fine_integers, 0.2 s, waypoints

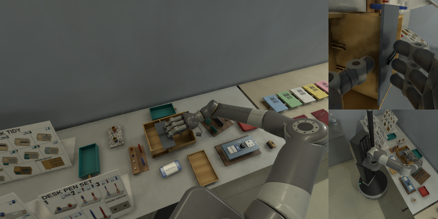R 332 419 131, -79 49 -37, -32 20 93, 26, tips 0 -26 176, 30 23 178, 0 23 178, -30 23 178. Base. Head 38 53. Camera -1 202 876, 47 37 -80, 61 -79 0
33246,41905,13147,10844,-19510,-13161,2583,0,-2576,17595,3034,2337,17828,0,2337,17832,-3034,2344,17824,0,0,0,6620,9258

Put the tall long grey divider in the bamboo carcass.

33272,41885,13164,10850,-19525,-13167,2403,0,-2386,17601,3034,2094,17826,0,2095,17831,-3034,2100,17821,13,0,0,6637,9256
